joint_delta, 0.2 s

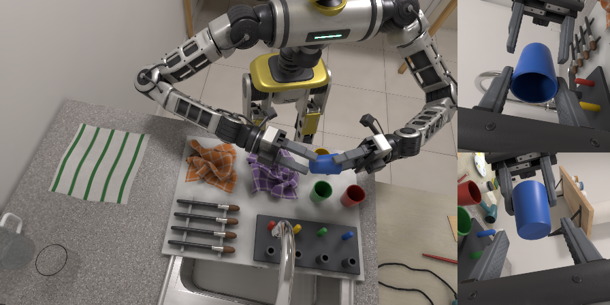R joints 14 64 -24 130 -72 13 -132, 432 -124 370, 58 82 0, 0 0 100, 66. L joints 52 35 -59 107 118 -25 37, 447 -62 370, 17 -99 0, 0 0 -100, 51. Torso joints 445. Base. Camera 702 -379 1011, -45 10 -89, 16 99 3

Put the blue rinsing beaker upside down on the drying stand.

R608518370504378444632497 L500500500500500500501497 B500500500
